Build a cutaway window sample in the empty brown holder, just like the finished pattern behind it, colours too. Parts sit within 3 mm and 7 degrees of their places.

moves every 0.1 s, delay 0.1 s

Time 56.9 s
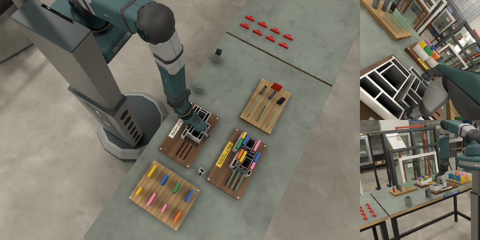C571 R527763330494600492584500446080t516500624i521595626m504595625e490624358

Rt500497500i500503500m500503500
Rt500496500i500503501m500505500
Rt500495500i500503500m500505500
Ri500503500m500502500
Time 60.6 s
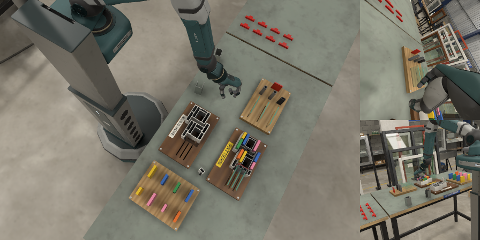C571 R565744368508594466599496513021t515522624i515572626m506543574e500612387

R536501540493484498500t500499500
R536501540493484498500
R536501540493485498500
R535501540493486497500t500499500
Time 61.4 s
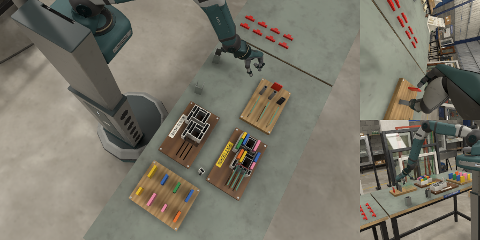C571 R598745400532583455583498556021t515521624i516572626m506544574e509625405

R533501536493488496500
R520501523496493498500
R506500510499498499500
hold
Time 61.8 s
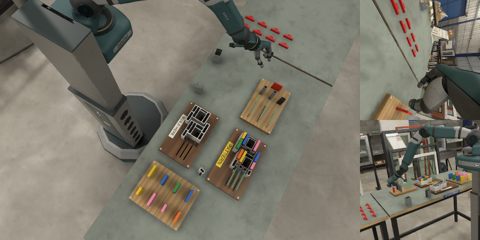C571 R610745411541578453575501567021t515521624i516572626m506544574e512633412

hold
hold
hold
B498500500
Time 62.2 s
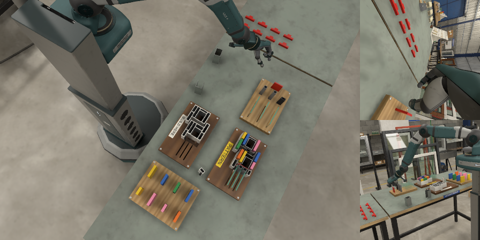C571 R610745412541578454575500567021t515521624i516572626m506544574e512633412

B493500500
B486500500
B479500500
B472500500
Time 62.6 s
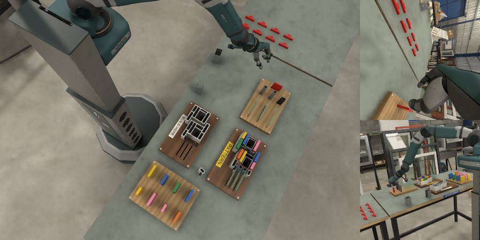C571 R608745408541578454575500567021t515521624i516572626m506544574e510633410

B465500501
B459500501
B453500500
B448500500
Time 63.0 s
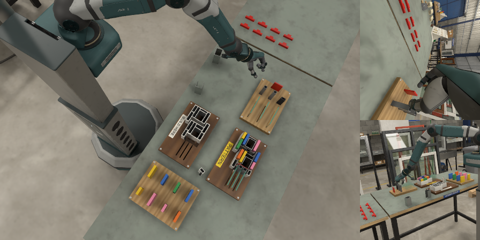C571 R599745395541578454575500567021t515521624i516572626m506544574e503633397

B443500500
B439500501
B435500500
B432500500
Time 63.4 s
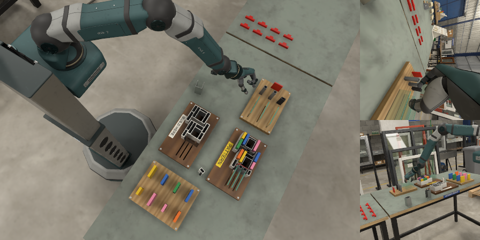C571 R586745373542578454574500567021t515521624i516572626m506544574e490633376

B430500500
B430500501
B429500500
B429500500
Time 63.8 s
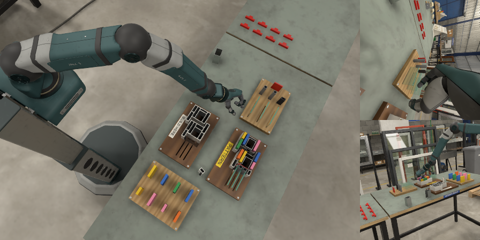C571 R568745343542578454574500567021t515521624i516572626m506544574e470633343

B429500500
B431500501
B434500500
B438500500
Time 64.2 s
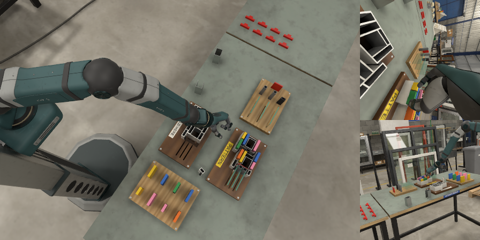C571 R554745320542578454574500567021t515521624i516572626m506544574e458633324

B441500500
B445500500
B450500500
B457500500
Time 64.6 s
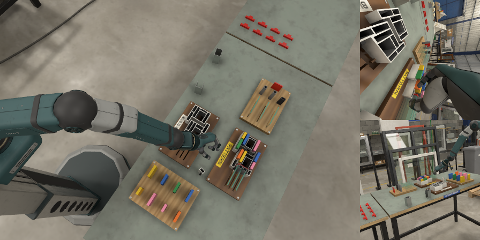C571 R541745298542578454574500567021t515521624i516572626m506544574e445633301

B463500500
B469500500
B475500501
B482500501
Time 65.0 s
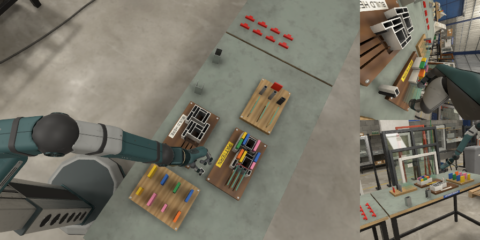C571 R533745285542578454574500567021t515521624i516572626m506544574e436633287

B490500500
hold
hold
hold
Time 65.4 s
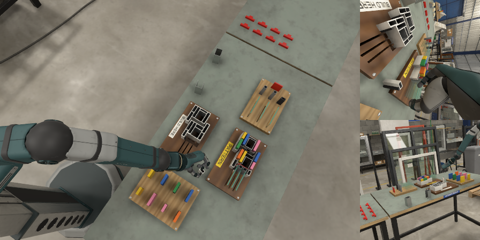C571 R531745282542578454574500567021t515521624i516572626m506544574e433633282

hold
R499515503503502502500
R500529507505504505500
R501530507505504505500
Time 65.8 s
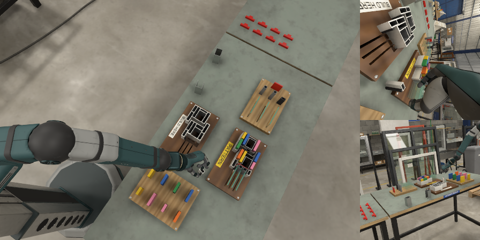C571 R531749283539581455576500565021t515521624i516572626m506544574e434635282

R502524504503503503500
R502518499
R502512497
R502507498500500499500
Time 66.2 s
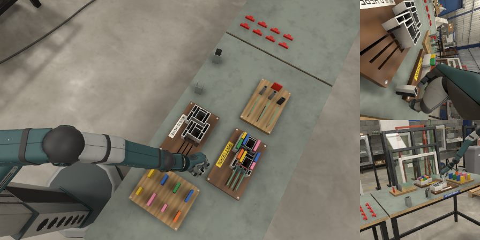C571 R532759284534584457578501563021t515521624i516572626m506544574e435646283

hold
hold
hold
hold
Rt500505500i500495500
